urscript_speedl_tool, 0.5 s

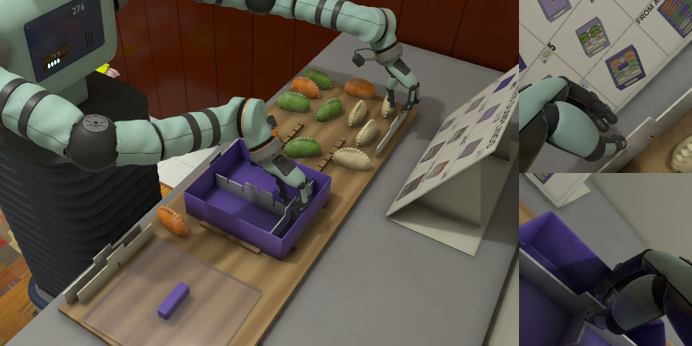R 73 773 739, 4 100 -5, 80 -6 -59, 16, tips 13 26 104, 18 56 105, 3 53 106. L 342 741 1031, 0 100 0, -84 0 54, 15, tips 13 -26 104, 18 -53 106, 3 -53 105. Base. Camera 842, 1 68 73, 100 -1 0

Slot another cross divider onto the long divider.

speedl(in_tool([-0.049, -0.023, -0.072, 0.14, 0.03, -0.02]), a=5) # right
rq_move(208) # right
set_thumb([0.000, 0.000, 0.000]) # right
set_index([0.000, 0.000, 0.000]) # right
set_middle([0.000, 0.000, 0.000]) # right
speedl(in_tool([0.001, -0.007, 0.060, 0.01, -0.01, 0.00]), a=5) # left
rq_move(225) # left
set_thumb([0.000, -0.008, 0.000]) # left
set_index([0.000, 0.009, 0.000]) # left
set_middle([0.000, 0.006, 0.000]) # left
set_base([0.000, 0.000, 0.000])
